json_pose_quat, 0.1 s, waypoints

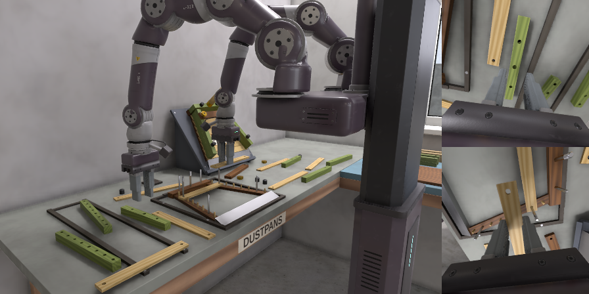R 391 -9 116, -1 -1 -100, 100 -1 -1, 26. L 404 339 81, 0 0 -100, -7 100 0, 33. Base. Camera -307 820 388, 64 -74 -20, -75 -66 0
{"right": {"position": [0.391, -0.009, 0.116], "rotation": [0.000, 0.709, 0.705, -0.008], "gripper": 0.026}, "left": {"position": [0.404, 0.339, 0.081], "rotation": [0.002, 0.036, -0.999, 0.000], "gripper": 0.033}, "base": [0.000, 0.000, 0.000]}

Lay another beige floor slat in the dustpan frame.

{"right": {"position": [0.407, 0.021, 0.121], "rotation": [-0.004, 0.712, 0.703, -0.001], "gripper": 0.000}, "left": {"position": [0.405, 0.338, 0.082]}}
